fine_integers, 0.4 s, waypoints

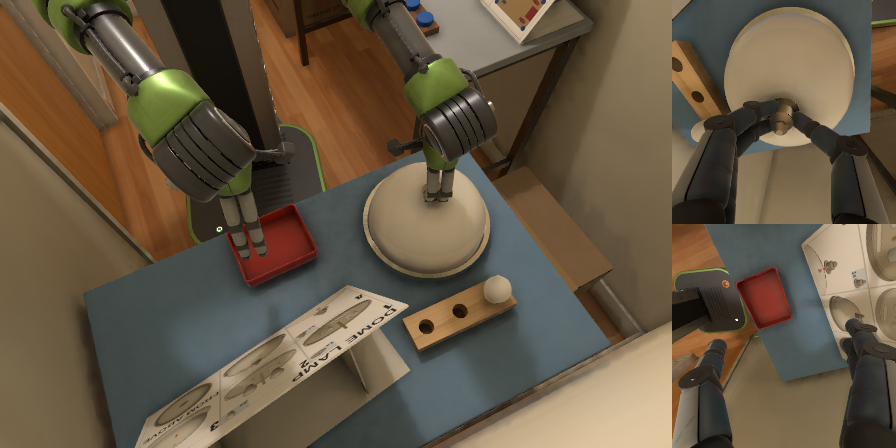R 561 80 271, 0 0 -100, 100 0 0, 126, tips 0 -75 146, 12 74 147, -12 74 147. L 519 390 145, 8 -1 -100, -98 18 -8, 13, tips 0 16 144, 12 -14 145, -12 -15 146. Base. Camera 933 168 868, -46 5 -89, 20 98 -5
56142,7964,27148,22211,22216,-44,12610,0,-7485,14559,1152,7362,14674,-1151,7362,14674,51930,39031,14491,-19753,23644,-868,1318,0,1576,14353,1152,-1354,14543,-1151,-1549,14579,0,0,0

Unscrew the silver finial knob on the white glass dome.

56162,7974,27138,22218,22221,-57,12610,0,-7483,14560,1152,7360,14675,-1151,7360,14675,51950,39018,14664,-29085,9833,-336,0,0,-666,13225,1151,303,13847,-1152,283,13766,3,-4,-2
